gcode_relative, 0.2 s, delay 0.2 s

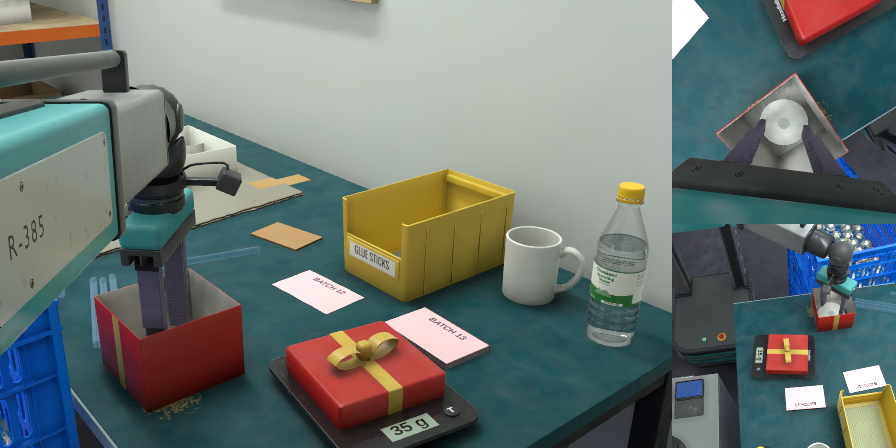R 470 571 54, 0 0 -100, -70 -71 0, 67. Camera 133 -193 527, 57 73 -38, 79 -62 0

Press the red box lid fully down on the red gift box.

G91 G1 X11.4 Y-13.9 Z31.4 A0.1 B-0.1 C3.0 S51.6
